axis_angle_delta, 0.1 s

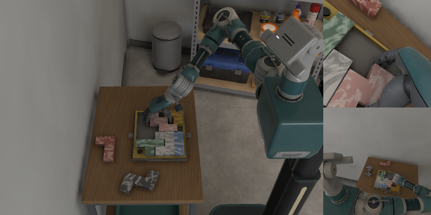R 450 -266 30, -4 1 -100, 100 0 -4, 87, tips 15 -4 125, 24 98 126, 6 98 125, -10 41 65, -21 39 59. Base. Camera 438 767 1241, 0 -68 -74, -100 1 -1

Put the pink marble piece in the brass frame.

position: 0.1 0.1 0.4; rotation: -0.16 0.99 0.00 5.6; gripper: 8.7; thumb: 0.0 0.0 0.0; index: 0.0 0.0 0.0; middle: 0.0 0.0 0.0; ring: 0.0 -0.1 0.1; little: 0.1 0.0 0.0
